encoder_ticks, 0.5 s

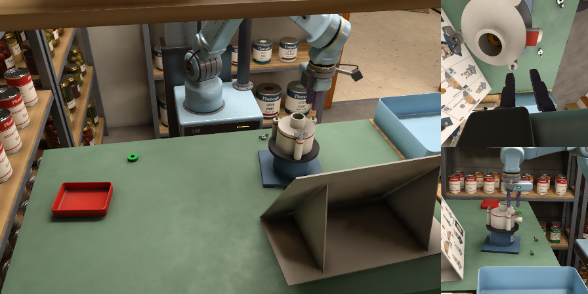R joints -24 30 -1 72 -28 93 81, 574 222 194, 0 -1 -100, -100 -9 0, 24. Torso joints 422. Base. Camera 1390 -173 721, -78 14 -61, 17 98 1
1776,2388,2040,2869,1730,3109,2964,24,422,0,0,2048

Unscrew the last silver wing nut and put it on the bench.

1845,2508,1987,2648,1706,3243,2957,24,422,0,0,2048
